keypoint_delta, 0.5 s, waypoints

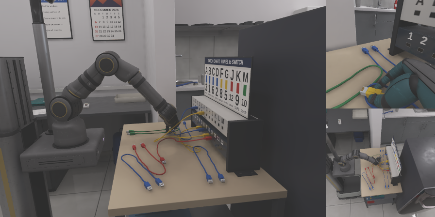R 22 369 1069, -37 78 51, 81 0 59, 3, tips 13 27 104, 13 49 106, 5 37 56. Base. Camera 394, -1 23 97, 100 3 0

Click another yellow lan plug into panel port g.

R503389499509498507502498501t502515495i503484494m500500497
